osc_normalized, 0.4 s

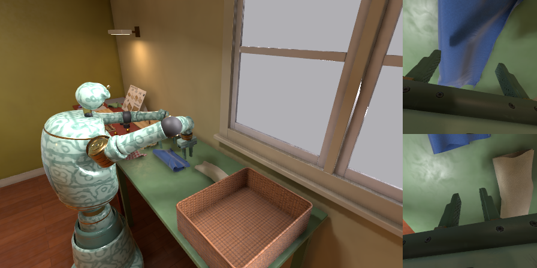R 536 -204 141, 1 -1 -100, 100 1 1, 33. L 543 57 107, 1 -17 -99, 100 1 1, 96. Base. Camera -78 -1149 819, 55 72 -43, 80 -61 0

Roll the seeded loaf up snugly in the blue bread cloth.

[-0.259, -0.255, 0.039, 0.000, 0.000, 0.000, 0.39, -0.173, -0.137, -0.035, -0.079, -0.018, 0.004, -0.88, 0.000, 0.000, 0.000]
